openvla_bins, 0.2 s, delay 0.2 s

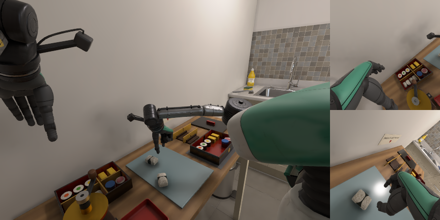R -19 173 719, 4 96 29, 39 -28 88, 29, tips 15 17 124, 15 77 125, 6 44 74, -10 40 66, -21 39 59. L -260 37 345, 4 94 35, 66 23 -71, 96, tips 15 12 123, 21 -106 124, 4 -106 125, -13 -107 122, -28 -104 102. Camera 488, -5 -94 -34

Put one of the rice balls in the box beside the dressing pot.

119 133 127 130 135 129 77 128 128 128 128 128 128 128 128 128 128 128 128 128 128 128 128 128 128 128 128 128 255 128 128 128 128 128 128 128 128 128 128 128 128 128 128 128
